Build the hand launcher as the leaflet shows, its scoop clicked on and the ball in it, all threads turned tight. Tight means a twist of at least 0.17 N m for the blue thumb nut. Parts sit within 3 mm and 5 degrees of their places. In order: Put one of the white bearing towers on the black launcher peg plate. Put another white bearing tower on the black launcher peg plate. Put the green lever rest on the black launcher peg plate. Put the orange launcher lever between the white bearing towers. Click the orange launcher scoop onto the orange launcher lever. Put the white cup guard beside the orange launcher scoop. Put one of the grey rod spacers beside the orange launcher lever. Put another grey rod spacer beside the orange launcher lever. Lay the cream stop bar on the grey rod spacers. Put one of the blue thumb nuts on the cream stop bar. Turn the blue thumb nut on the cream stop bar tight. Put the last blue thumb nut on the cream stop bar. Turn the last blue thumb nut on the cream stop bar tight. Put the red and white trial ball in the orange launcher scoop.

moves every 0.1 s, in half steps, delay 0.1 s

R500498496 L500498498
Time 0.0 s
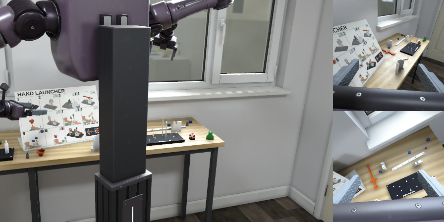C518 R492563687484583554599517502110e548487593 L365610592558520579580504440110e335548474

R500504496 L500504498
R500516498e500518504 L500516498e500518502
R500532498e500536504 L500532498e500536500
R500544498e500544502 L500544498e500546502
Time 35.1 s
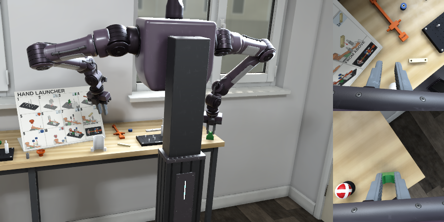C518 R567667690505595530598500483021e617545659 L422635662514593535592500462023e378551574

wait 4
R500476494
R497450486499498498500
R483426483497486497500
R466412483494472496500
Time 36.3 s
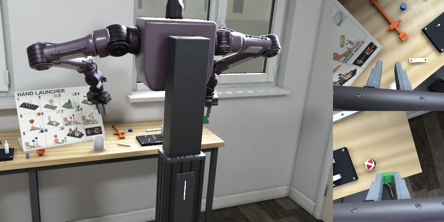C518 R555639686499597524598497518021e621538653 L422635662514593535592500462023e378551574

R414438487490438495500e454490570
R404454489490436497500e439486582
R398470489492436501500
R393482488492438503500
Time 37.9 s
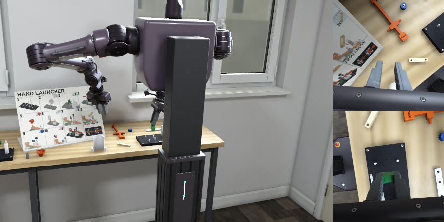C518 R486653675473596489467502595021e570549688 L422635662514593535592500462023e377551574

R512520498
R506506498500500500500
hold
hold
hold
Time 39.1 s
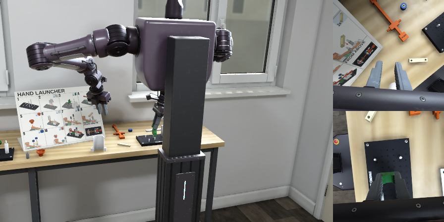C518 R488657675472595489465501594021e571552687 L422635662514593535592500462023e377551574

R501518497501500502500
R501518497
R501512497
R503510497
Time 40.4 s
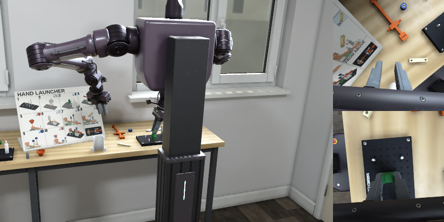C518 R487663674471595489465500594023e570555686 L421635662514593535592500462023e377551574

hold
hold
R501486497 L492498495500496500500
R501462497 L475498490500492500500
R494446500502508499500 L453498481500486500500
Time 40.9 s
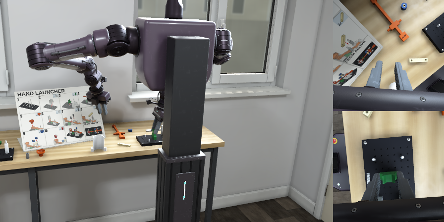C518 R488662674472595489465500594031e570555687 L421635662514593535593500463023e377551573

R484440504501518497500 L431498474498478501500
R467456508500534496500 L416500469498474501500
R447486511502552493500e439508508 L412498469500472500500
R435512514504564492500 L410498469500472500500
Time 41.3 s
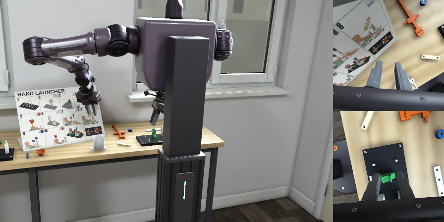C518 R483651675472596494479500598031e569551688 L406635656508593536597500477023e377544565

R430520517505570496500 L410500469501472502500
R429524516506572500500 L415500472501472502500
R429524516507572502500 L424498473500474500500
R432522517508570505500 L438496476502480499500
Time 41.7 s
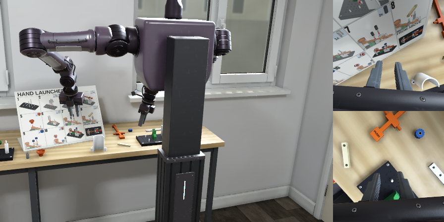C518 R467655679477597511531497595031e551558687 L386636650500593537600500499023e378536558

R432522517510570509500 L458496484503486501500
R432522517509568512500 L479498491501492502500
R435522515509566514500 L494498496
R447518513509554514500
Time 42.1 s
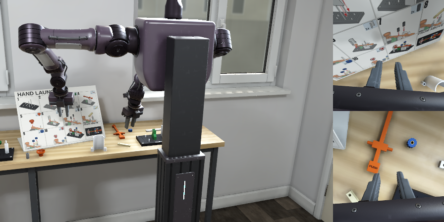C518 R453660682481595525571495570031e534568679 L375635646496593538599500510023e379532555

R462510508509538512500
R481504505505522507500
R494500502501508504500
hold
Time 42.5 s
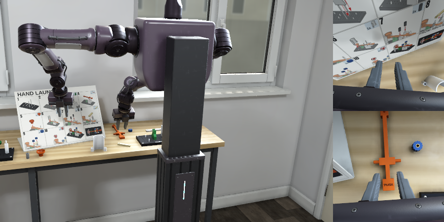C518 R442664685485592537592499539031e524573671 L375635646496593537599500511023e379532555

R504500499
hold
hold
R500512500
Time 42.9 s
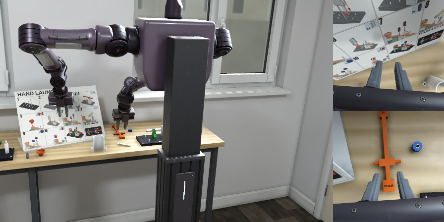C518 R442664685484591537592500538031e525573671 L375635646496593537599500511023e379532555

R499528503
R498536505
R496536508
R497528510
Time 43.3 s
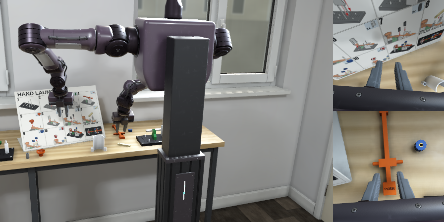C518 R441668685484591537592500539031e523574669 L375635646496593537599500511023e379532555

R498520507
R501510504
R502500499
hold
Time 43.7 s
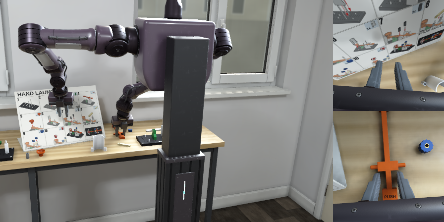C518 R440675687484591537592500539031e520576666 L375635646496593537599500511023e379532555

R502496499502500499469
hold
hold
hold
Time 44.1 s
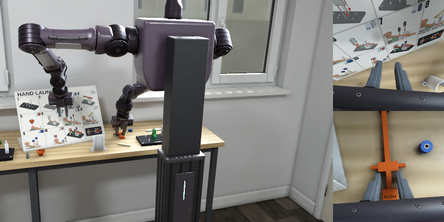C518 R440674687485591538592499539021e520576666 L375635646496593537599500511023e379532555

hold
hold
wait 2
R505480492
R510456486
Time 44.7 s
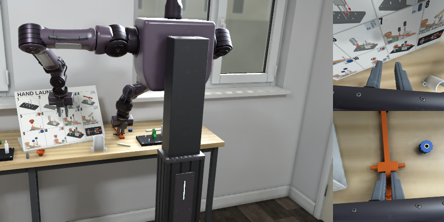C518 R440674687485591538592499539009e520576666 L375635646496593537599500511023e379532555

R520434480499492498500
R536420476497480497500
R553422481497462492500
R567432486497444491500
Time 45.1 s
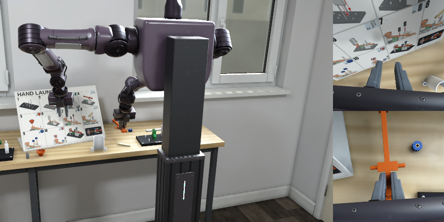C518 R443663684483591537590499543009e528572674 L375636646496593537599500511023e379532555

R574440487497436491500
R576444487499434492500
R576446487500434494500
R574446487500434496500
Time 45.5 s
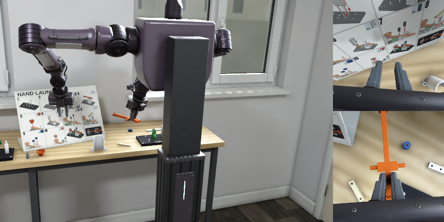C518 R459647681474593525559495580009e547561685 L375635646496593537599500511023e379532555

R571446489502436499500
R566452488503442501500
R550464492503456501500
R532478495503472501500
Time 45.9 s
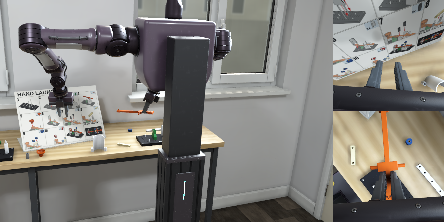C518 R475635678466593513516492598009e568550688 L375635646496593537599500511023e379532555

R514490497
R504496499500496500500
hold
hold
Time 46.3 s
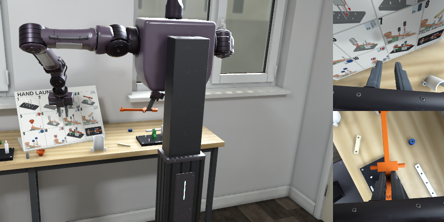C518 R479633678465593509503491600009e574547688 L375635646496593537599500511023e379532555

B500499500
B500490501
B501476502
B502462503
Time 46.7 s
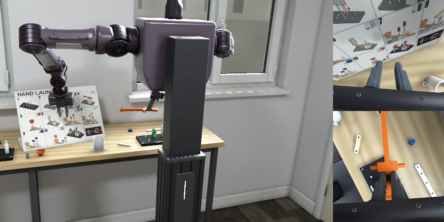C518 R479632678465593509502491600009e575547688 L376636646496593537599500511023e380532556

B502455503
B501458503
B501469503
B500485502
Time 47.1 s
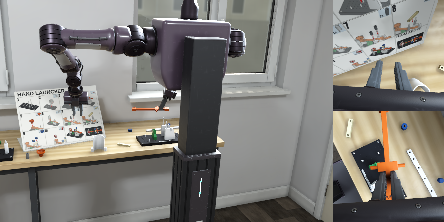C518 R495633684464593508502492600009e592547695 L391635652495593537599500512023e397532561

hold
hold
R497498497
hold
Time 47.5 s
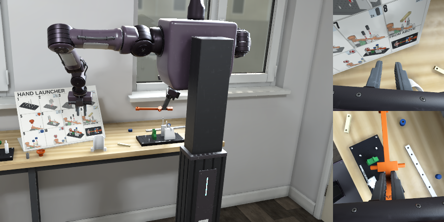C518 R498632686465593508501491600009e593547697 L395636652495593537599500512023e401532562

hold
hold
hold
hold
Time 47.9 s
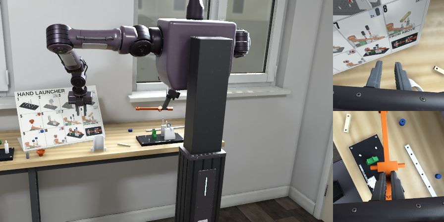C518 R499633686464593508501492600009e594547697 L396635653495593537599500512023e401532562

hold
R518504498503486501500
R537510496503472503500
R544510493504470505500
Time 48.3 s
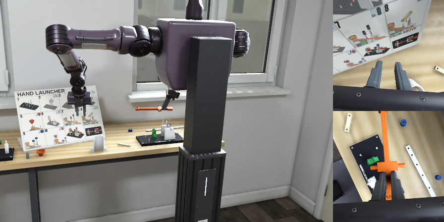C518 R499633686464593508500491600009e596547697 L395636653495593537599500512023e401532562

R545508488505470507500
R540516486504472505500
R534530488504476505500
R523554492501482504500
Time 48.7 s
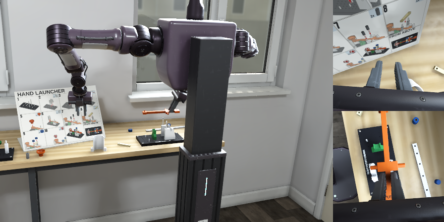C518 R509636684460591502474487596009e607546693 L396635653495593537599500512023e401532562

R514572497501490502500
R506562498501496502500
R502540499
R504518499
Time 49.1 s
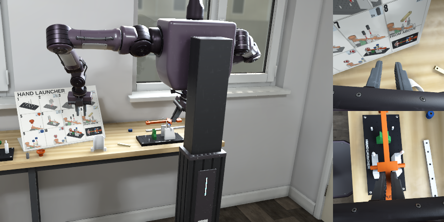C518 R512649683458591498466486593009e609552691 L396636653495593537599500512023e401532562

R504504499
hold
hold
R503504501502498499500
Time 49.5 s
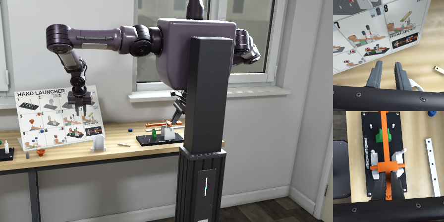C518 R512652683458591499466485593009e609553690 L396635653495593537599500512023e401532562

R501510504
R501512502
R502510499
R503504497
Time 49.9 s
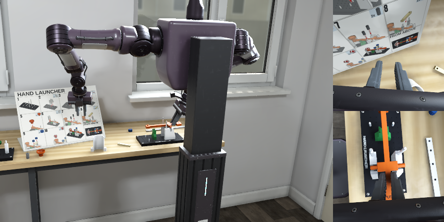C518 R512654684458591499465485592009e608554690 L396635653495593537599500512023e401532562

R504502494
R505504496497502499500
R504508499492500496500
R503512501485500495500
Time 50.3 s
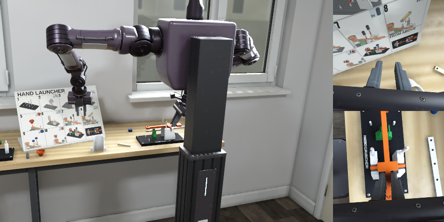C518 R513655683458591499466486593009e607555690 L396635653495593537599500512023e401532562

R500512500481500494500
R500512500487500494500
R502512499495500498500
hold
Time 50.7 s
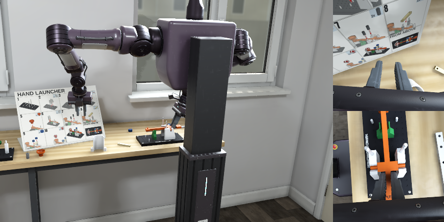C518 R512658684463592489465498594009e603556692 L396635653495593537599500512023e401532562

R504502499
hold
hold
E502500
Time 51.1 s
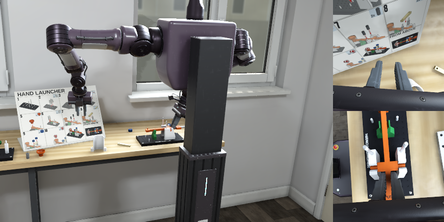C518 R512659683462592488465498594009e603556692 L396635653495593537599500512023e401532562

E518499
E547497
E580495
E604494
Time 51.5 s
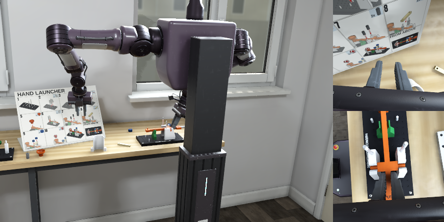C518 R512659684462592488465498594009e603556692 L396635653495593537599500512023e401532562

E613494
E603494
E575496
hold
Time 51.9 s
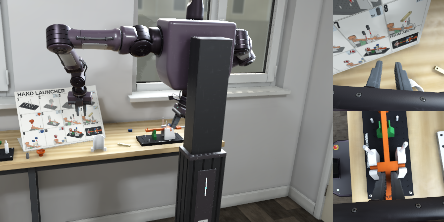C518 R512659684462592488465498594009e603556692 L396635653495593537599500512023e401532562

hold
hold
hold
hold
hold
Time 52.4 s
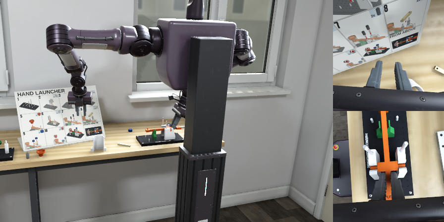C518 R512659684462592488465498594009e603556692 L396635653495593537599500512023e401532562

hold
R503500499501500498510
R503500499501500498506
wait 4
R502490501 L496502492500494500536
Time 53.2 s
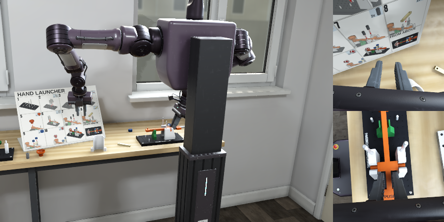C518 R512659684463592488465498594015e603556692 L396635653495593537599500512023e401532562

R503470499 L481512476496480499500
R508450501500504500500 L462526459494462498500
R519430507499514497500e530464498 L444538442492444497500
R538426512499530497500e549458488 L436544430494434500500
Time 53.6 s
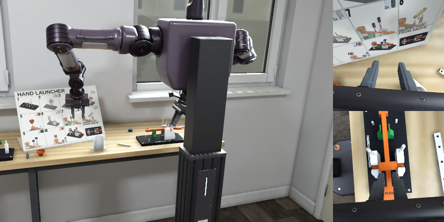C518 R513653684463592488466498594015e605553692 L391639648491594534596500528043e401532561

R561440520499548497500 L432546427496432501500
R576456525499558497500 L433544427499430504500
R575464527499558497500 L433544425500430506500
R562472522500550500500 L434544430504432508500
